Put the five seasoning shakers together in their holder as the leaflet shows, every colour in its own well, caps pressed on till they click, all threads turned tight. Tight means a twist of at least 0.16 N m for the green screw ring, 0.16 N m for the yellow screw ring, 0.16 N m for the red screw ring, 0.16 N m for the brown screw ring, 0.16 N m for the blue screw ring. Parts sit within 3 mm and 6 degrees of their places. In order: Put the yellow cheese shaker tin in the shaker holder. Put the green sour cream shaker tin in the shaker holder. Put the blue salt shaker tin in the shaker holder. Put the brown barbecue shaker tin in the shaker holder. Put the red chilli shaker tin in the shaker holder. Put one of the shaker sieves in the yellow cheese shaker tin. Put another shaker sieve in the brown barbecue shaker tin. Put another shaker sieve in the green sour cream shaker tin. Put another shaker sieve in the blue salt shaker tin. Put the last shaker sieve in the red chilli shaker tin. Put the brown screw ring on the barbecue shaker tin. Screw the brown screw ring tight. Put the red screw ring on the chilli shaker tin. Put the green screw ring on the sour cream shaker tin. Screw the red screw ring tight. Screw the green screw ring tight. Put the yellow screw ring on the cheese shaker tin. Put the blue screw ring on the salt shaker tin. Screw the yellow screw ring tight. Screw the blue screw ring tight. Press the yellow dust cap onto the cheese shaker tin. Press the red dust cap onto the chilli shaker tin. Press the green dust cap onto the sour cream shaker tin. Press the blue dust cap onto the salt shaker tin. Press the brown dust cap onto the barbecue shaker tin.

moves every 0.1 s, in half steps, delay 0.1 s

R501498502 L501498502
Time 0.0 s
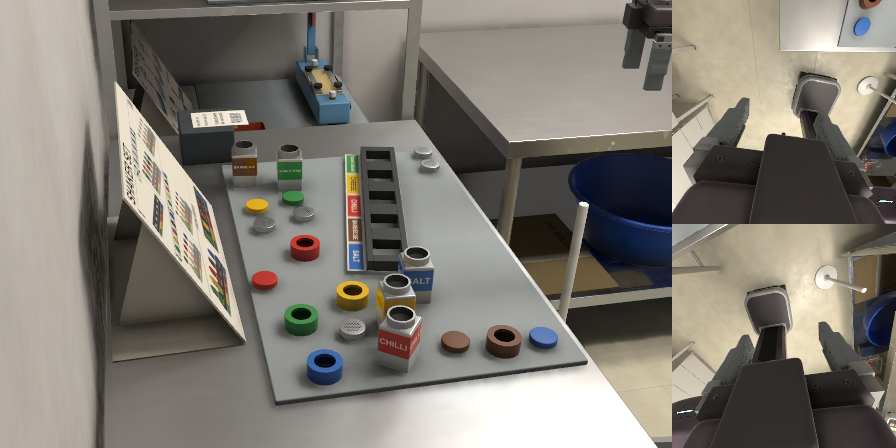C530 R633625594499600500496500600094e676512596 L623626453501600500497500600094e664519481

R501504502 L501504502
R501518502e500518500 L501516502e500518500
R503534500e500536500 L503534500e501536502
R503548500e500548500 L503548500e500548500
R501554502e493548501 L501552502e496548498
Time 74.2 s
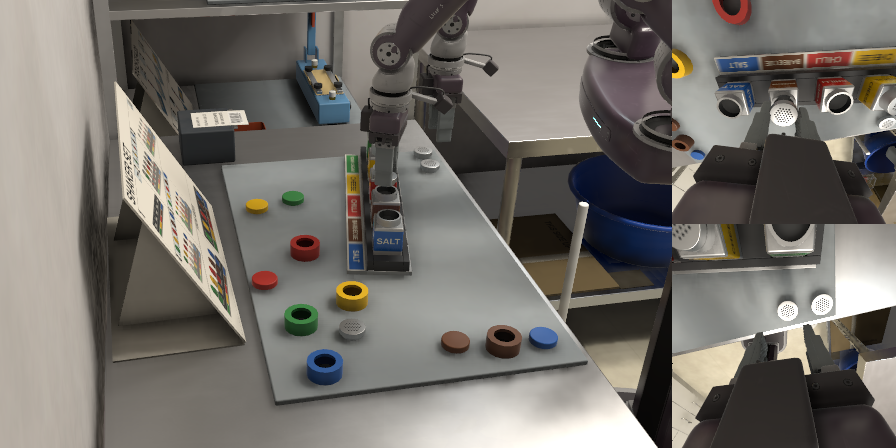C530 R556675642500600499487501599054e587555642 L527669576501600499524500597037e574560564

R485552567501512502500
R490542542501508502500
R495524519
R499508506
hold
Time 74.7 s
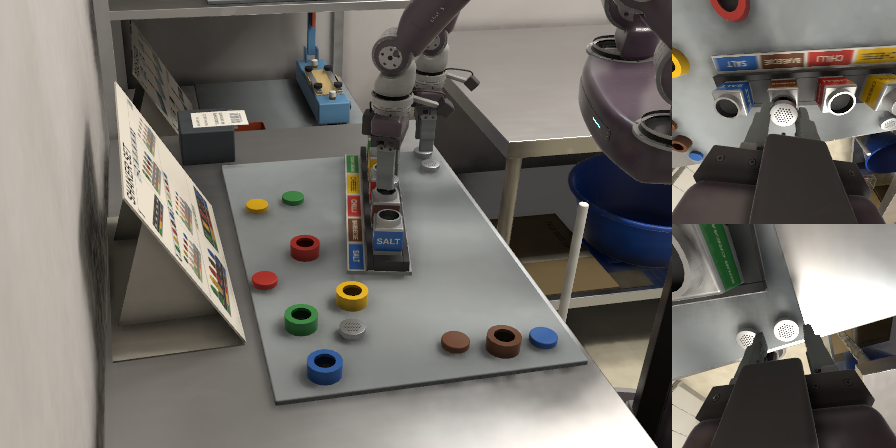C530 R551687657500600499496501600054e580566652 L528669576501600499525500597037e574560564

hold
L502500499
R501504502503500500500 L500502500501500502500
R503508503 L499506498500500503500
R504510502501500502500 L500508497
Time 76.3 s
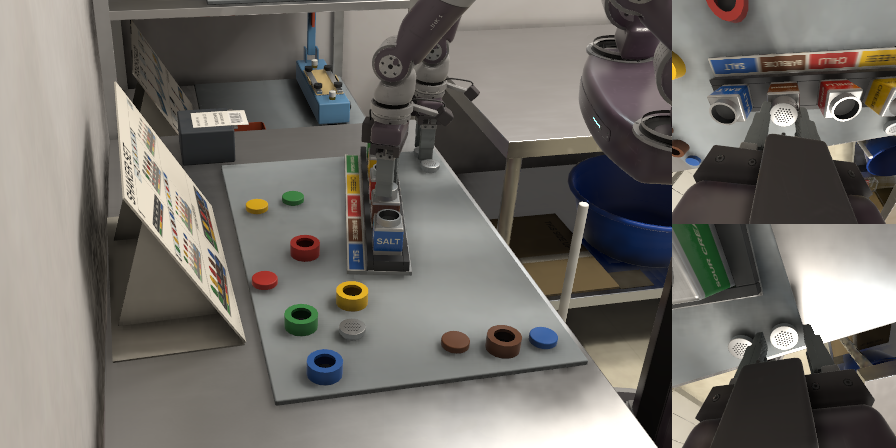C530 R551692657498600501496499600054e578570652 L528673576500600499525501597037e573562564

hold
hold
hold
hold
R500470497500500500490 L502468496
R496440495 L499442486
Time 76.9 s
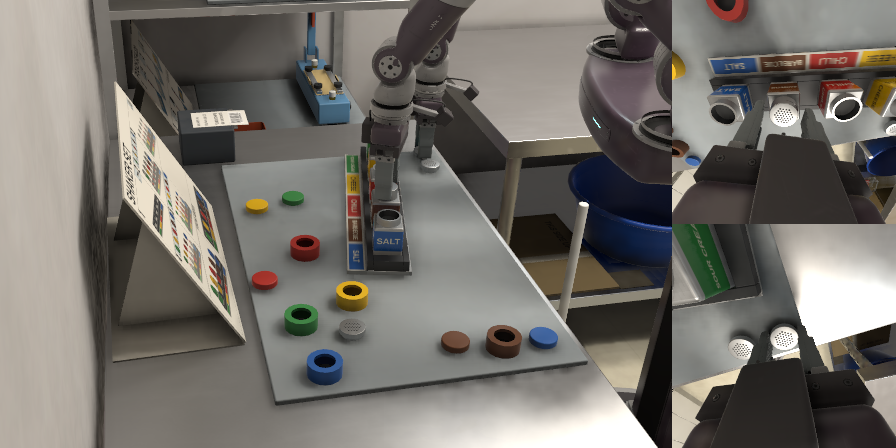C530 R551692658499600501496499600038e578570652 L528673576500600499525501597054e573563564

R483418486 L491444445501496502500
R467414475 L482468403500492500500
R448418465 L476496380500490500500
R437424461 L471516374500490500500
R433426459 L470524372500490500500
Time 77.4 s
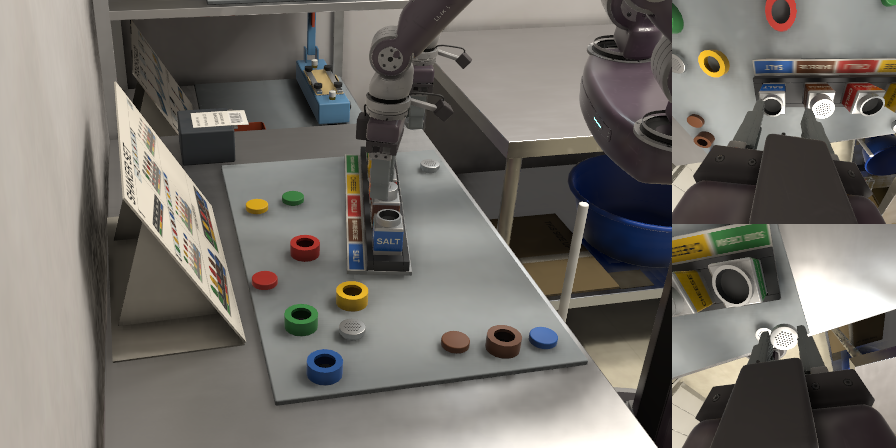C530 R543672652498600501496499600037e583557648 L524664556500600500519500598054e574557554

R436434460 L472524375497490500500
R438462463 L475524373497490500500
R446498466 L474526374498490501500
R467528478 L472530375498490501500
R486538493 L473536379498490501500
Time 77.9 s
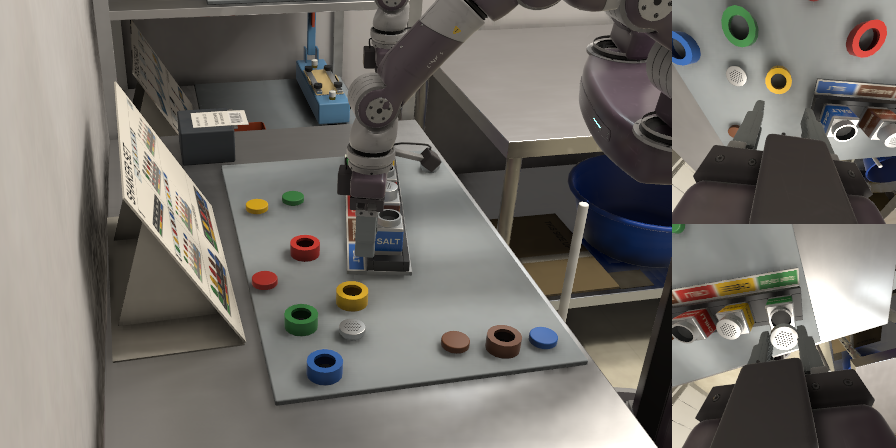C530 R527663642499600501496499600037e580557642 L516671524500600501511499599054e568566535

R500528500 L479554393498490501500
L485570419497490503500
R504500502 L492568452
L496554483
L499530498498500501500
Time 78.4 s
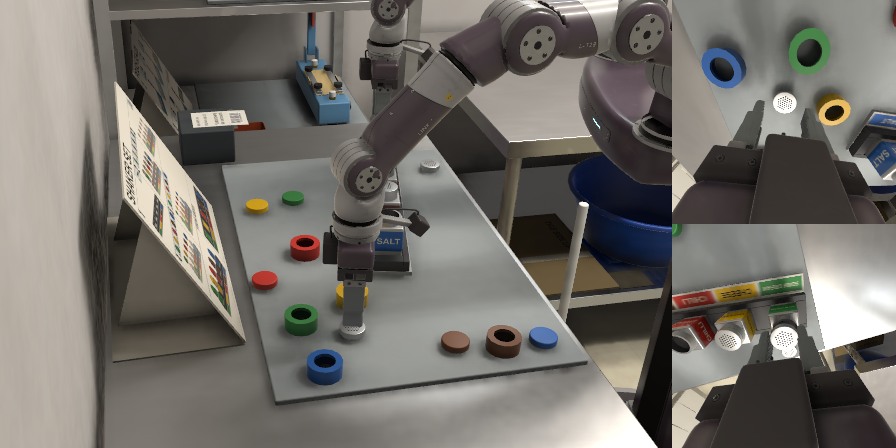C530 R527668642499600501496499600037e578561641 L512686503500600500504500600054e564583521

hold
hold
hold
hold
hold
L503498503
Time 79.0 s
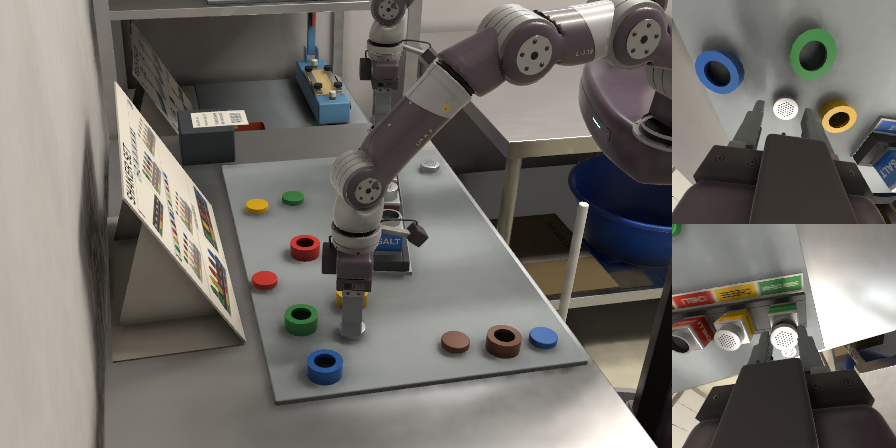C530 R527668642499600501496499600037e578561641 L512689503500600500504500600054e563587521

hold
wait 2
L504500502
R503502500498500501500 L504504505
R503504500497500503500 L504508505
R501506502 L503508503
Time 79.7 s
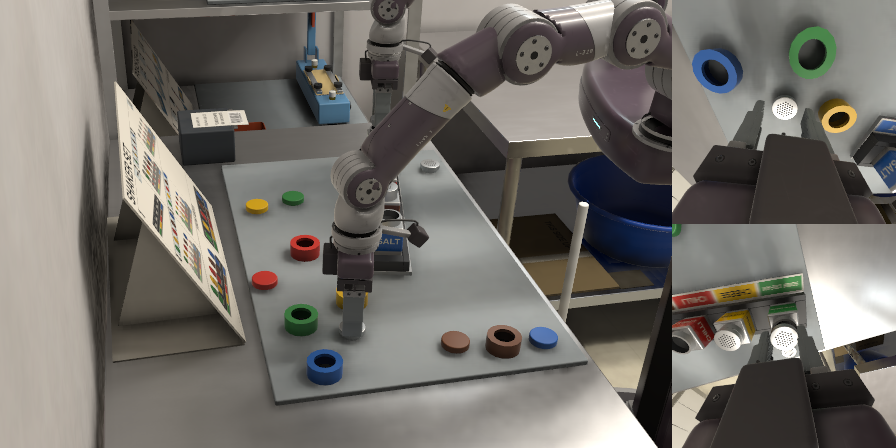C530 R527668642498600500496500600037e578561641 L512690503500600500504500600054e563587521

R501508502 L501508502
R504508502 L501510502
R503506500 L503510500
R501506502 L503508500500500500500
R503506500 L503506500
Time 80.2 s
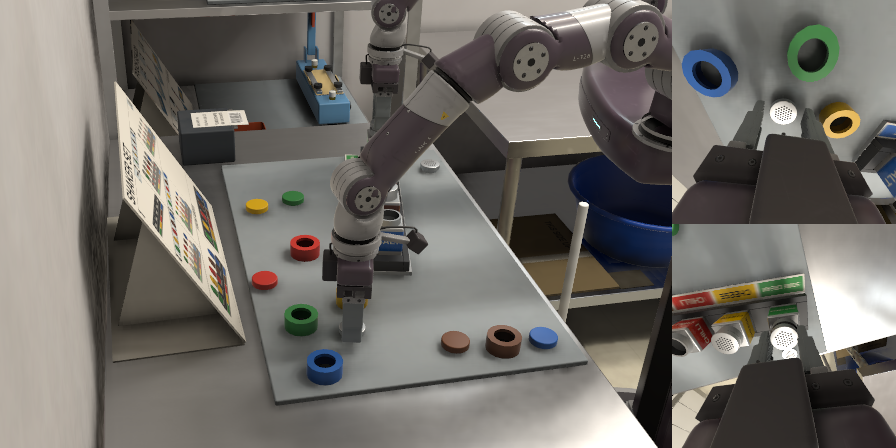C530 R527670642498600499496501600037e577562642 L512693504500600500504500600054e562589521

hold
hold
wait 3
R503498503
L501498502
hold
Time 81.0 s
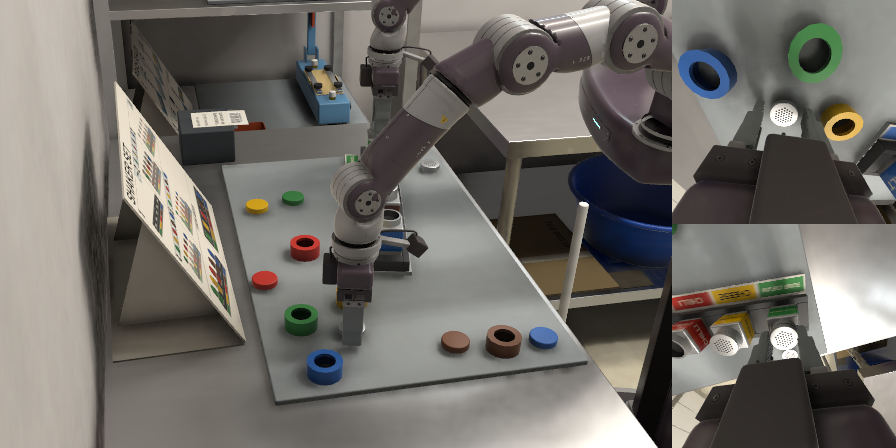C530 R527671642498600499496501600037e577563642 L512694504500600500504500600054e562590521

hold
R503500500500500500517 L504498502500500500480
hold
hold
R501498502
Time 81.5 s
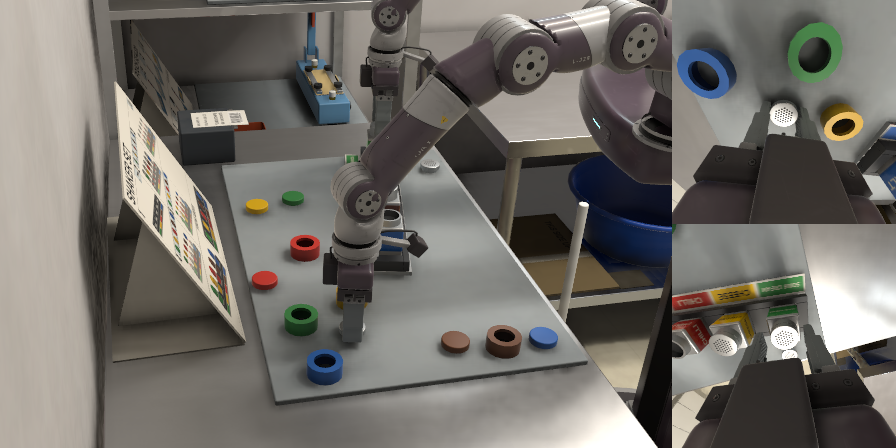C530 R527671642498600499496501600054e577563642 L512694504500600500504500600038e562590521

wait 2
R510474502 L506470513500500500490
R521456501 L511444532
R550476501 L521428563
R577516499 L532428593
R588540500 L536430610
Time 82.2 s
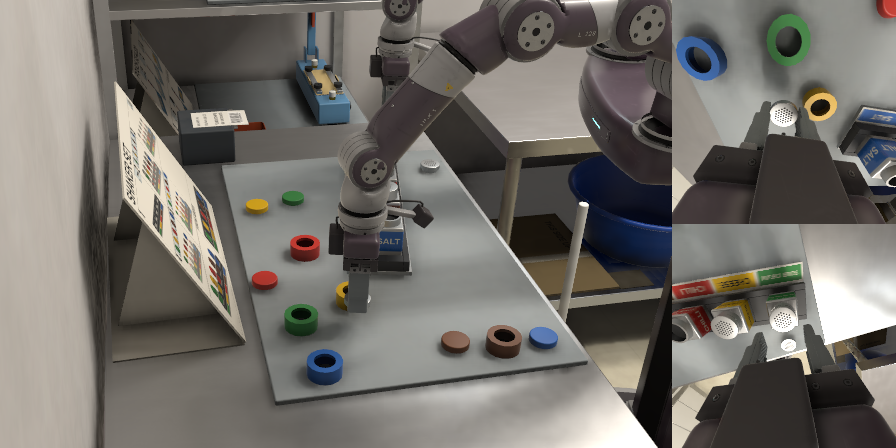C530 R534667642497600499496500600054e581558642 L515683512500600500504500600038e564580525

R585548500502500499500 L537434614
R577558499 L538436616
R564564496 L539440613
R543560498 L539450613503500497500
R520550499 L538468609
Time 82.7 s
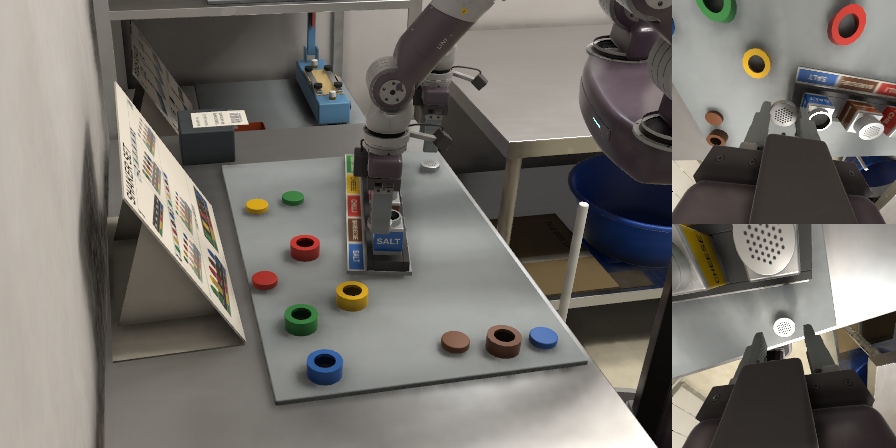C530 R553682642498600500496500600054e583560641 L524667541500600499504501600038e572560542

R506528501 L527502576
L513528538
L505528512
hold
hold
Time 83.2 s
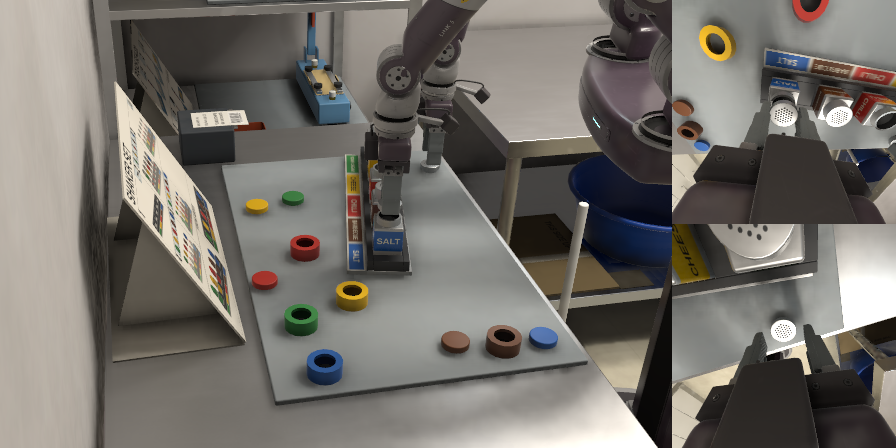C530 R554687642498600500496500600054e581564641 L528669555501600500504500600038e574558551

hold
R503500500
R500504500 L502502499498500501500
R499508498 L502506499497500503500
R499510498 L502506499497500503500
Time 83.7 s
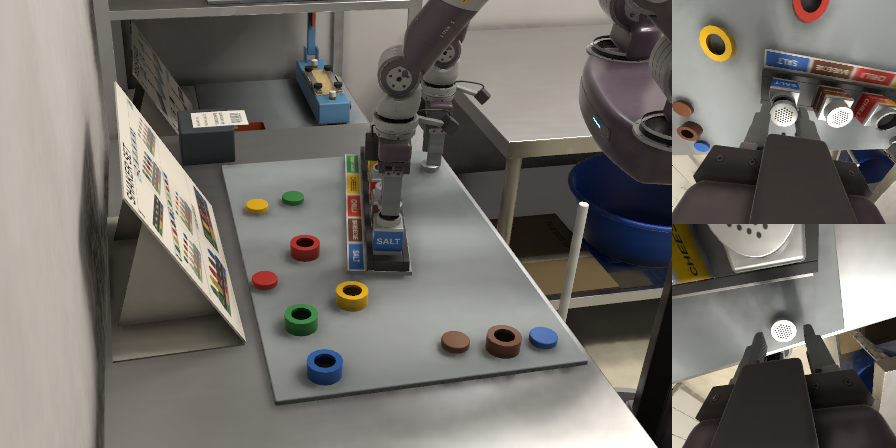C530 R554688642498600500496500600054e580565641 L528670555500600500504500600038e574559551

R502510499 L502506499
R503510500 L502506499
R503510500 L503506500
R503510500 L503506500
R503510500 L503508500
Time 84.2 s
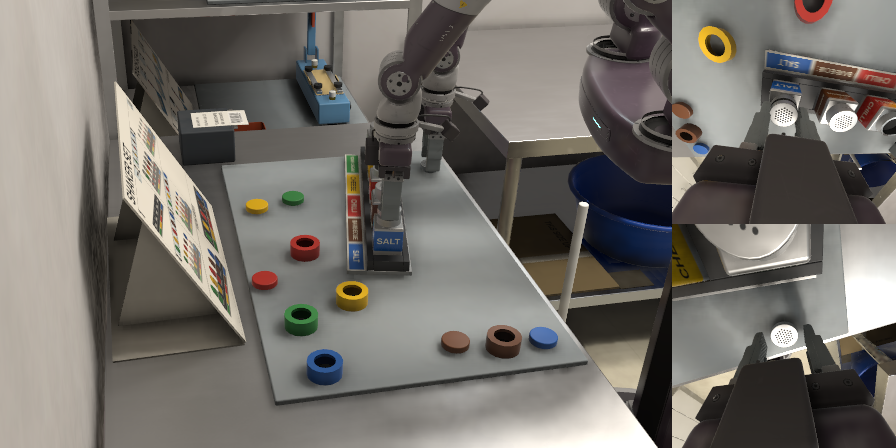C530 R553691642498600500496500600054e579567641 L528672554500600499504501600038e573560552

R502506499
R500502500
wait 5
R502498499
hold
hold
hold
R500498500500500500480 L500500500500500500516
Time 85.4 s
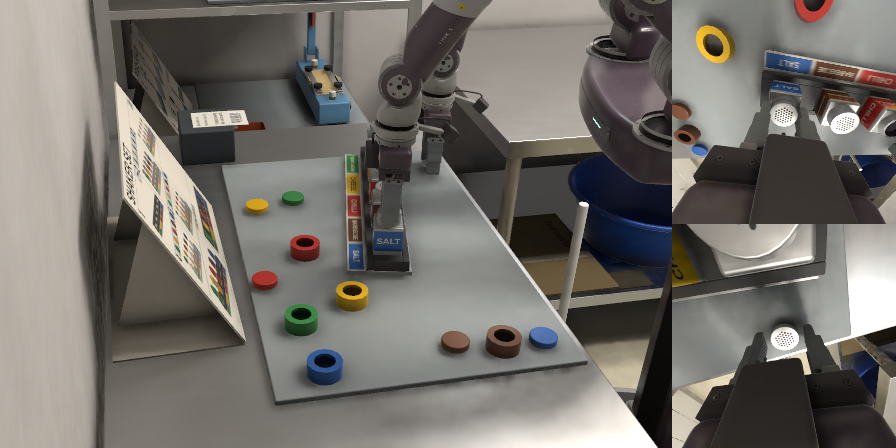C530 R553692641498600500496500600054e578569641 L528673554499600499504501600038e572561552

hold
hold
L503498500
hold
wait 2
R503468500500500500490 L505468496
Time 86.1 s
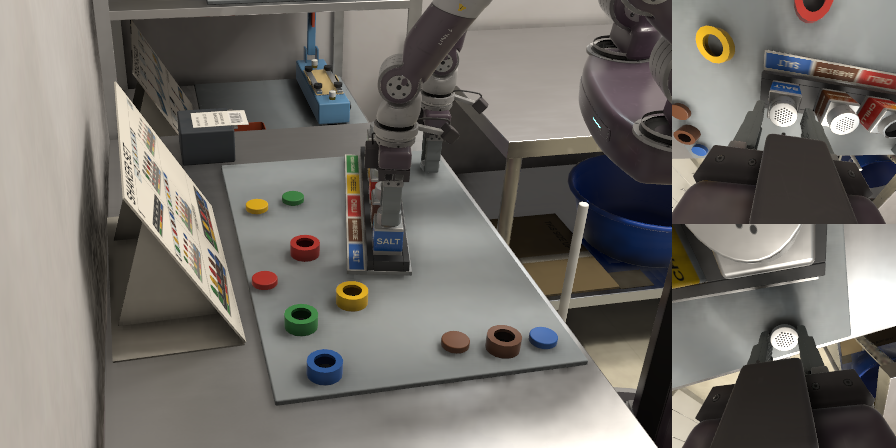C530 R553692641498600500496500600038e578569641 L528673554500600499504501600054e572561552

R499436496 L511444485500496500513
R489410478 L528448462498482501500
R475402453 L544474438500470500500
R457410429 L551500424500464500500
R443426412 L552516421500462500500
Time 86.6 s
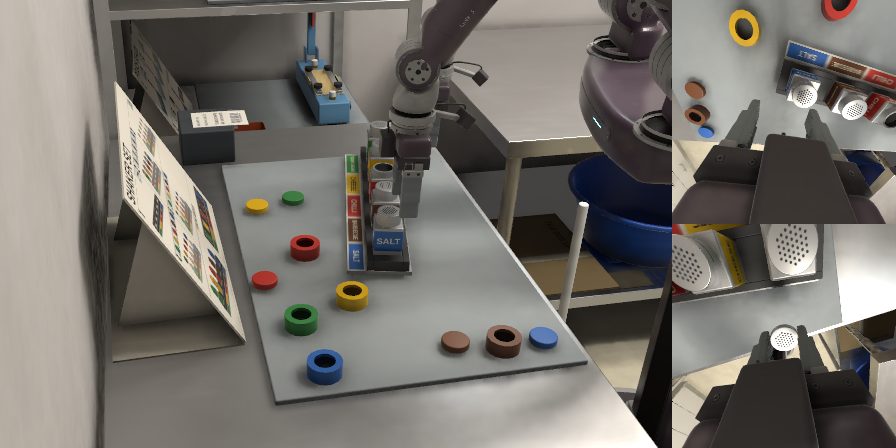C530 R549674635497600500496500600038e585557638 L534664545499600499489501599067e578553547

R437440404 L552524421499464498500
R436442400 L555524421499464498500
R439444400500500500500 L556524423499462498500
R440452402 L556524423500462500500
R447494414 L555524421500462500500
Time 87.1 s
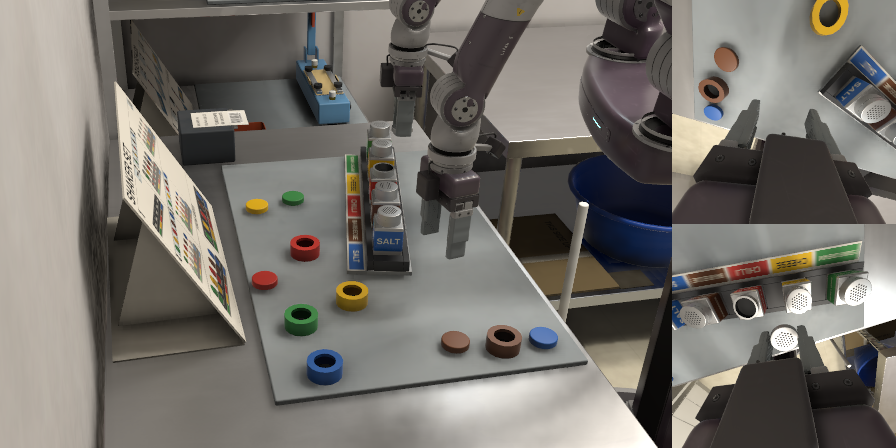C530 R533658610499600501496499600038e585554625 L548671525500600499457501590067e582552536

R458538433 L553524423499462498500
R476558465 L551524424497464500500
R492552491 L553526426498464501500
R501530502 L554532427500462500500
R504510502 L552538431499464498500
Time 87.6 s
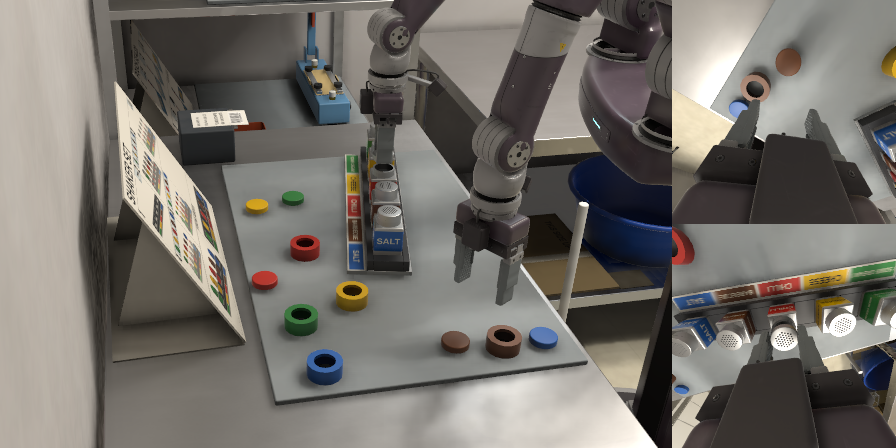C530 R526667598499600501496499600038e578566617 L561678506500600500430500571067e586555522

L536542450497474500500
L520540471497486500500
L508526488
hold
hold
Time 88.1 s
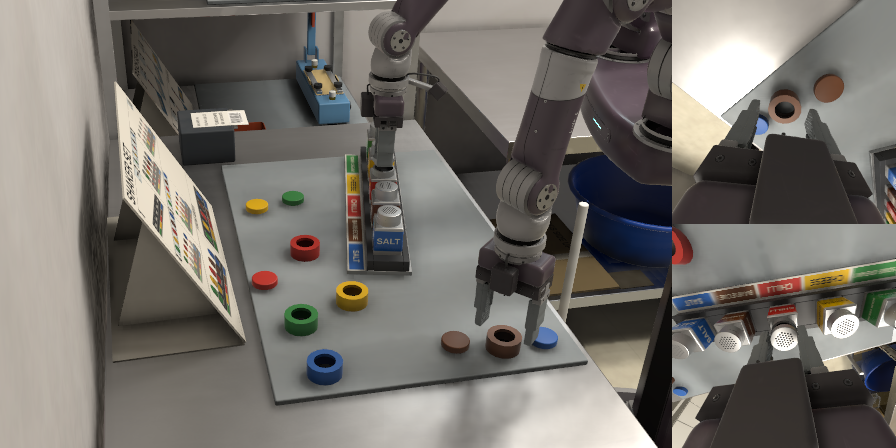C530 R526668598498600501496499600038e578566617 L567687496501600500419501559067e586563511

hold
hold
hold
R503500500 L503500503
R504502502504500502500 L502504506
R506504501507500502500 L502508509
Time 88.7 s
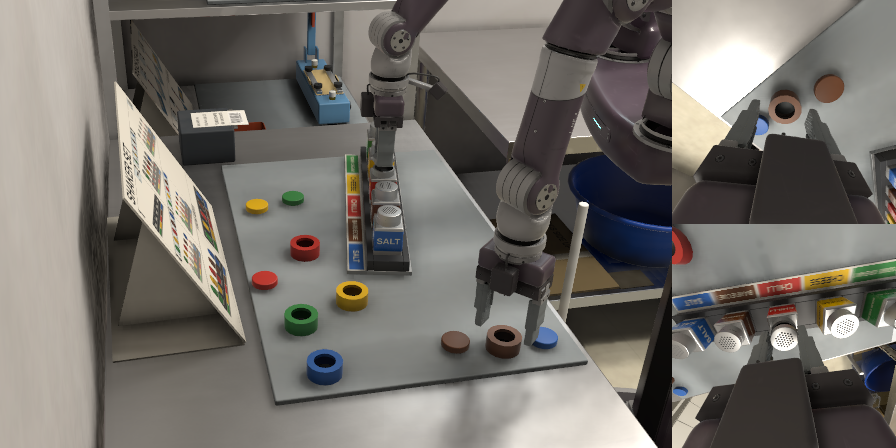C530 R526668598498600501497499600038e578567617 L567687496501600499419501559067e586563511

R504504499 L502508506501498502500
R503506500503500500500 L503508503
R503506503 L503510503
R503504503 L503510503
R503504503 L501510502
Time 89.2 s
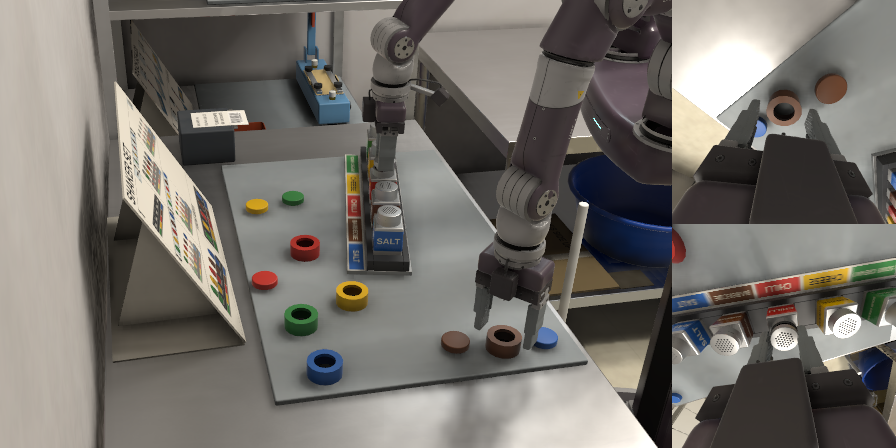C530 R526670598498600505497495600038e578568615 L568690497500600500419501558067e585565511

R501506502 L500508500
R501506502 L501510502
R501504502 L501508502
L501504502
hold
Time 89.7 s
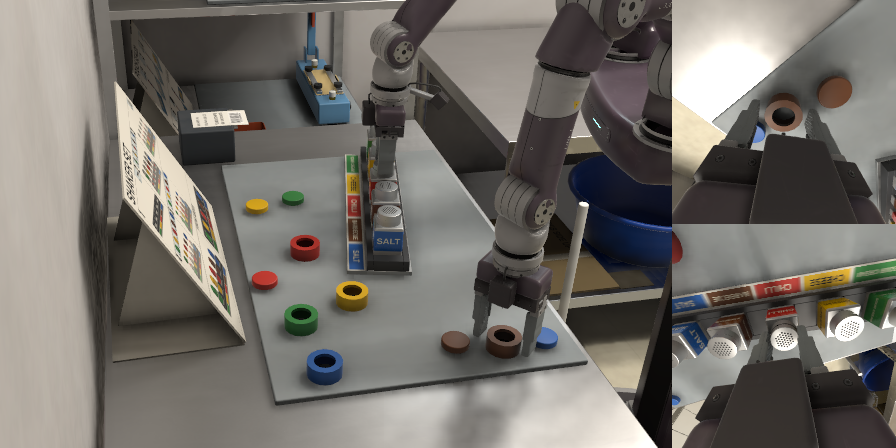C530 R526672598498600504497495600038e577569615 L567693497500600500419501558067e584568510

hold
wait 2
L501500502500502500500
R504500502500500500516 L504504502499502498480
hold
hold
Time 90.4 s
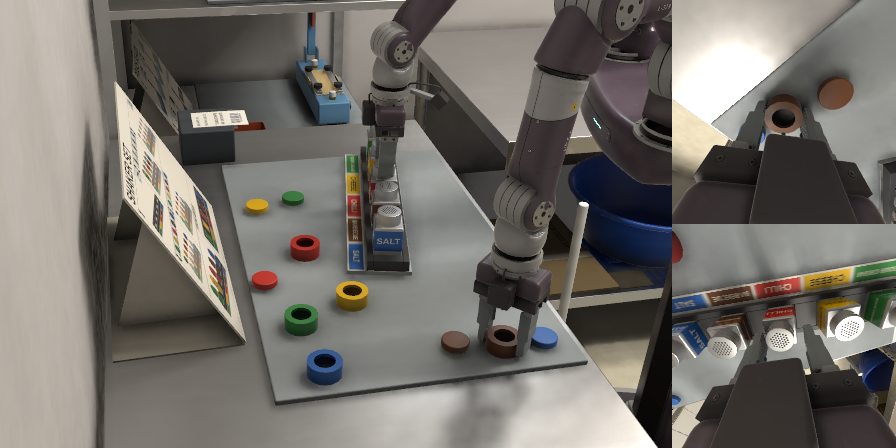C530 R527672598498600504497496600054e577569615 L567693497501600499419501559050e584568510

hold
hold
R501498502
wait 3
R501498502
hold
R503498503
hold
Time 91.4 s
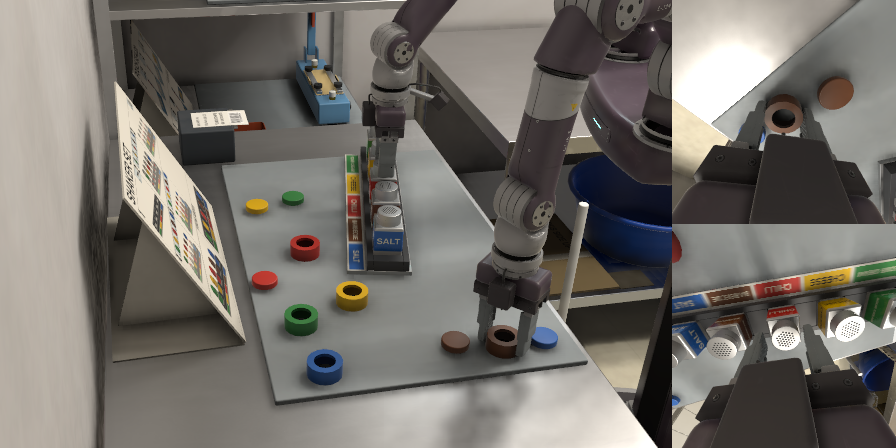C530 R527672598498600505497495600054e577569615 L567693497501600499419501559050e584568510

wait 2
R514480507498494501500 L498472510500496500490
R529464510498488501512 L492444525500488500500
R547464516497478500500 L477430557498468501500
R562478522499470498500 L464434589501450502500
R566486523499466498500 L452442609503442500500
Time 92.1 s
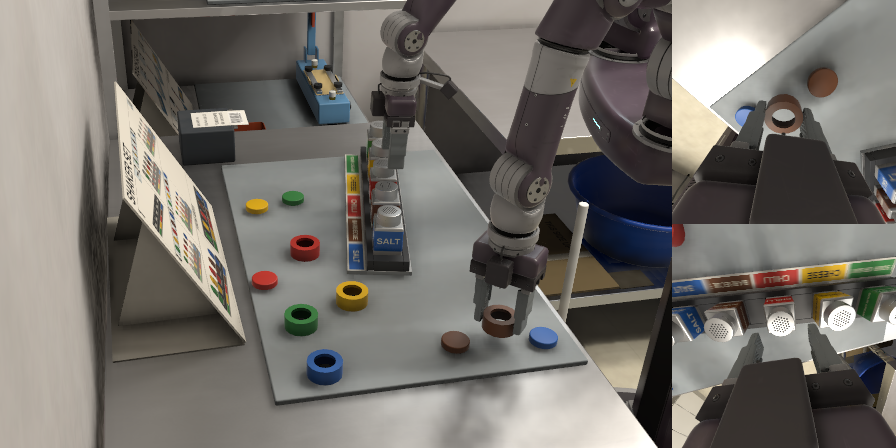C530 R532667600497600503488496599066e581562617 L565685502500600498413501550050e585561516

R567490522497466497500 L448450616504440502500
R569492521497468497500 L446456617504440502500
R570490522497468497500 L448454616503438503500
R570490522500466497500 L448454616501438502500
R569490521500466497500 L447452618504438502500
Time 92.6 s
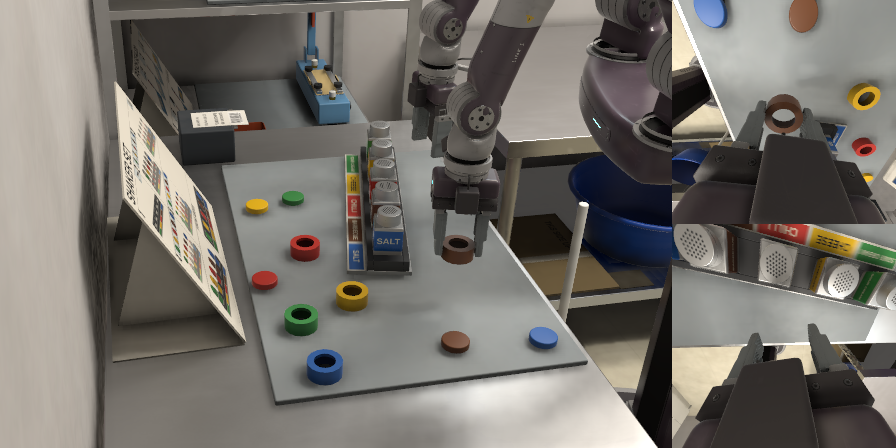C530 R548664605497600501459498591066e591552621 L551672530501600498400501499050e583552537

R562492519499470496500 L447454618504438502500
R550494516497476497500 L448454616504440502500
R529496510 L448456616503440500500
L448462616503438500500
R504500502 L451492605501444502500
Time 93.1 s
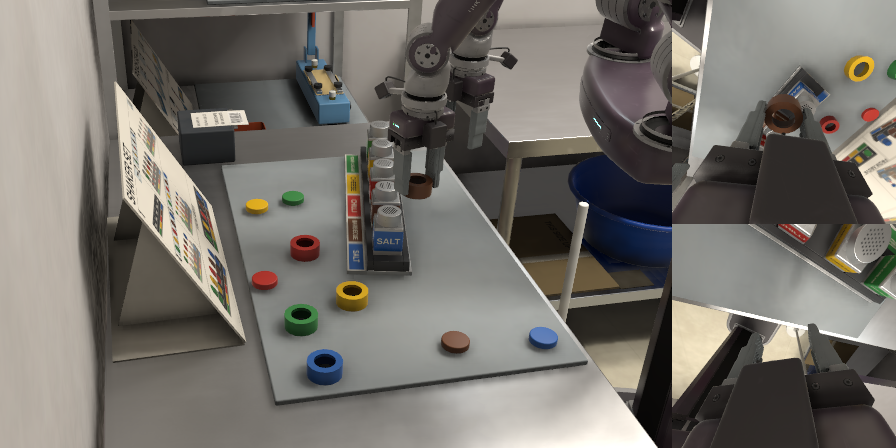C530 R562662610498600499439500579066e598546624 L537660560500600498415499447050e582550554

L460526590501452502500
L478544555501470502500
R502498499 L492544519
L500528503
hold
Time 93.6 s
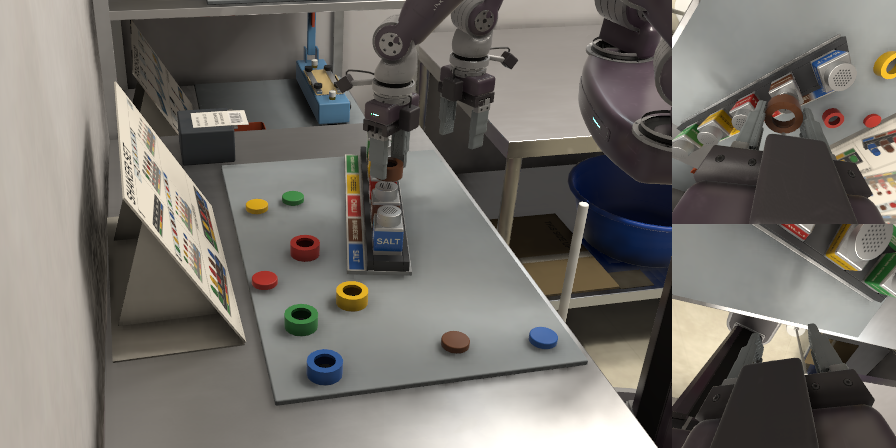C530 R562663610499600499439500580066e598546624 L528666578501600498438499422050e576559564

L503500500501500502500
R501498502500498500500 L503498500
hold
hold
hold
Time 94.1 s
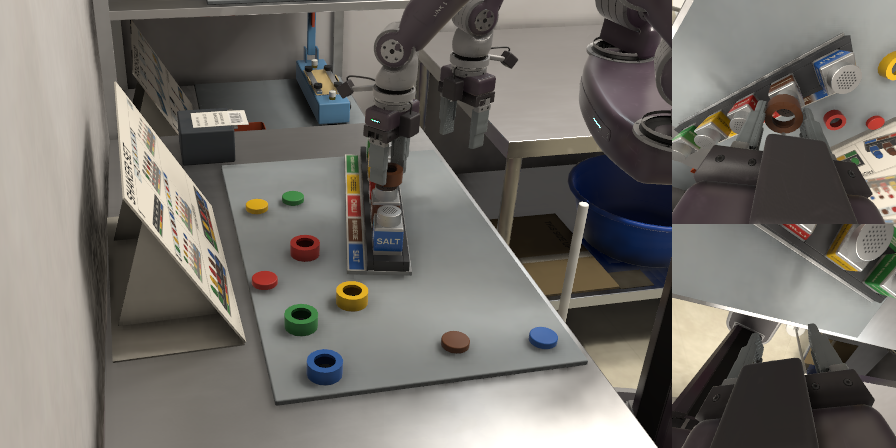C530 R562663610499600499439500579066e598546624 L528667577500600499438499422050e575559564

hold
R503500497
L502498499
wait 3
L502500499
L502504496502500499500
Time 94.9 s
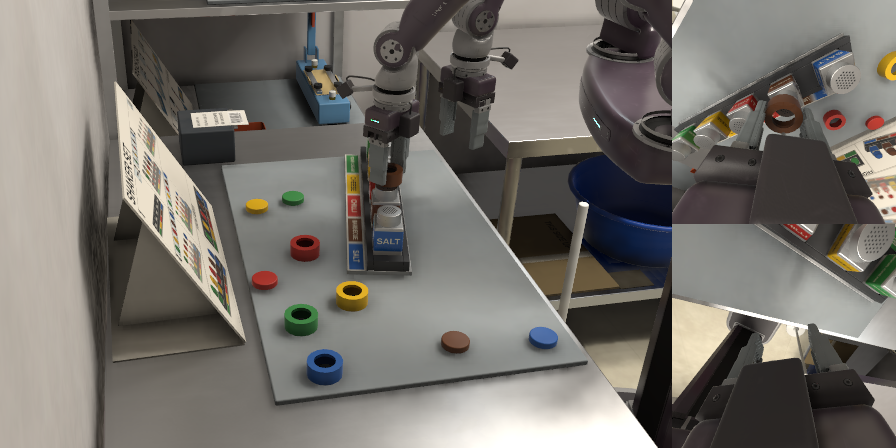C530 R562663609499600499439500579066e598546623 L528667577500600499438499422050e575559564

L501506492
L501506494
L500508497
L502508499
L503508500
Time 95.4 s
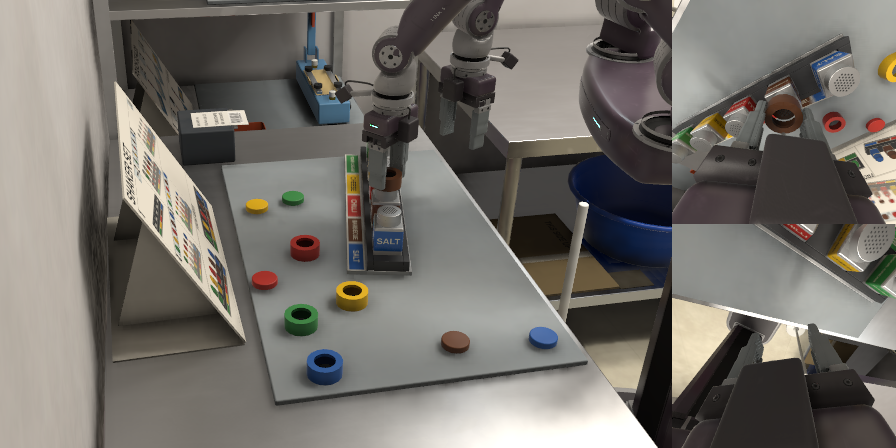C530 R562663609499600499439500579066e598546624 L528669576501600500438500422050e574561563

L503506500
L503508500
L502508499
L501508502
L503498500
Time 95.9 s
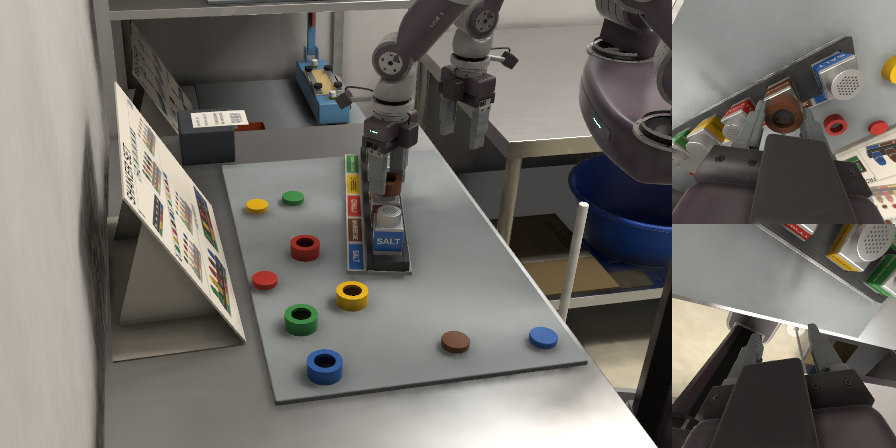C530 R562663609499600499439500579066e598546624 L528671576501600500438500422050e573562564

hold
hold
hold
hold
hold
L500498500500500500510
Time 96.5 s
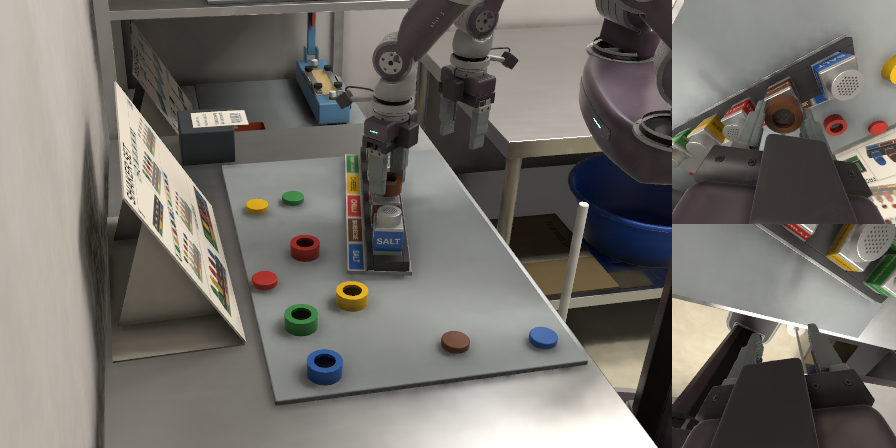C530 R562663609499600499439500579066e598546624 L528671576501600500438500422050e574562564

L500498500500500500506
hold
hold
L503498500500500500491
hold
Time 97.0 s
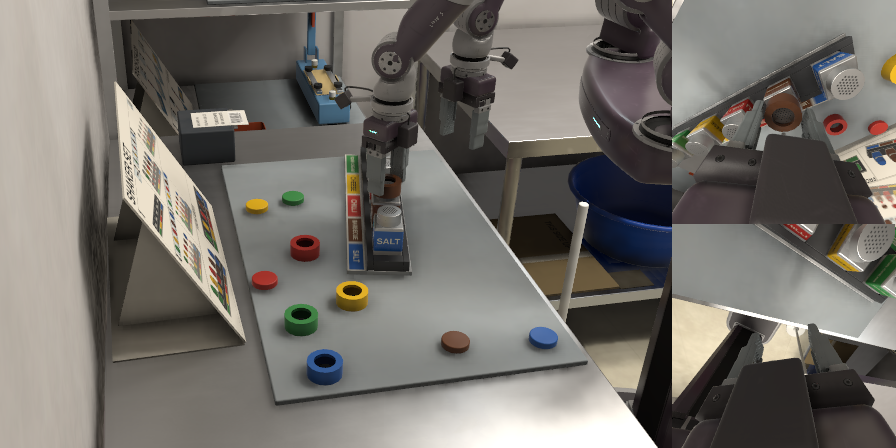C530 R562663609499600499439500579066e598546624 L528671576501600500438500422050e573562564

L503498500500514500490
L503498500500556500490
L503500500500594500490
L503500500500612500500
L503500500500616500500
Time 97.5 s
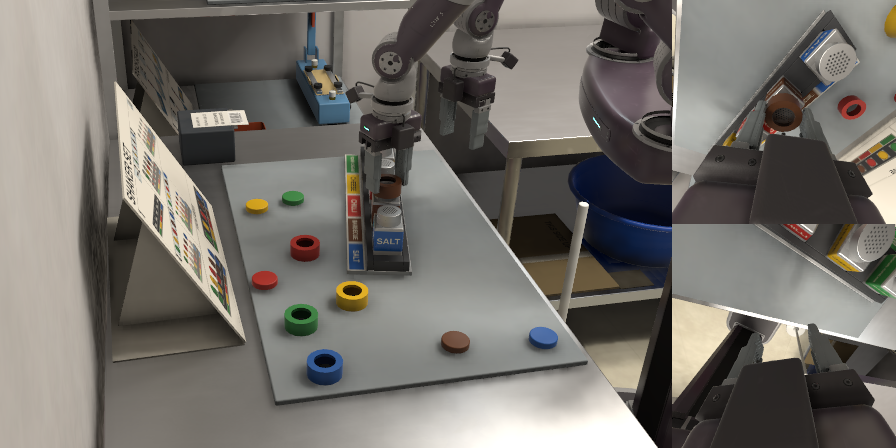C530 R562663609499600499439500579066e598546624 L528671576501600499410500457050e573562564

L503500500500616500500
L503500500500614500500
L503500500500614500500
L503500500500616500500
L502500499500616500500
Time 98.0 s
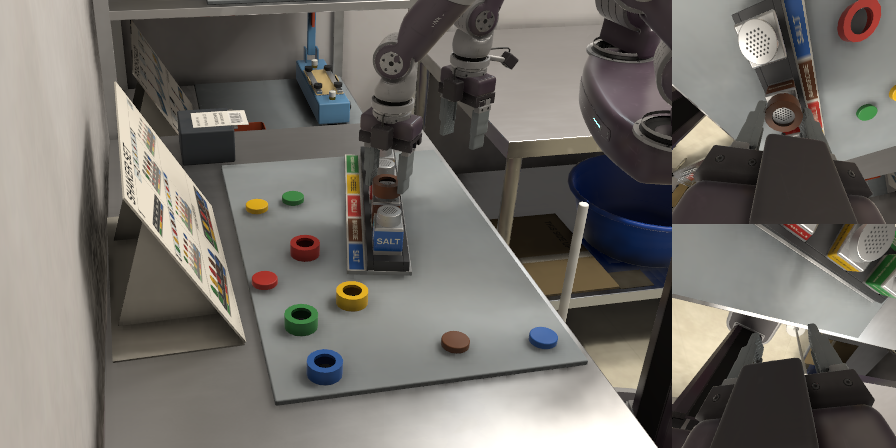C530 R562663609499600499439500579066e598546623 L528671576500600500418500557050e574562564

L502500499499616498500
L503500500499614498500
L503500500500614500500
L503500500500614500500
L503500500500616500500
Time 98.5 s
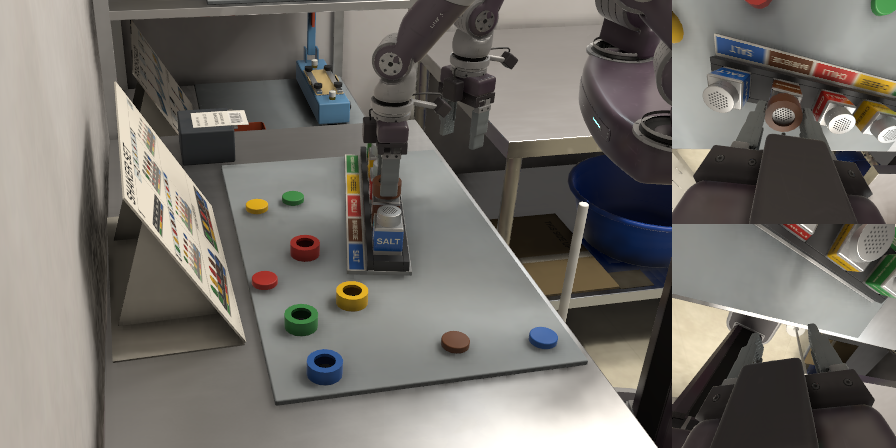C530 R562663609499600499439500579066e598546624 L528672576501600500507500600050e573562563

L503500500498616501500
L502500499500616500500
L502500499500616500500
L502500499500616500500
L503500500498614501500
